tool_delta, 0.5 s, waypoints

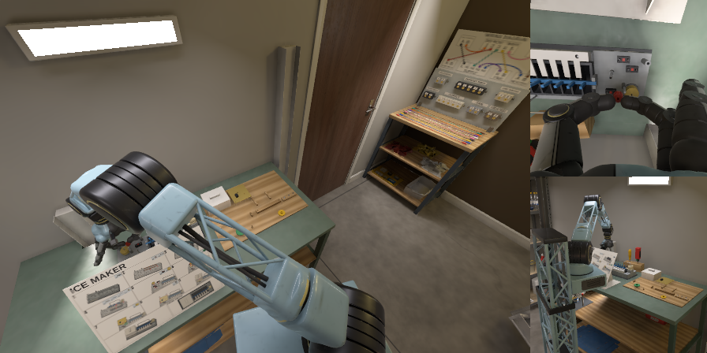R -587 797 431, 0 100 0, -83 -1 -55, 7, tips 0 -17 158, 30 110 169, 0 13 160, -30 100 173. Base. Camera 929, 0 69 73, 100 0 0

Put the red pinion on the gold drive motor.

R472536527499499500493t500502498i500502499m500495498r500500500 B500500500
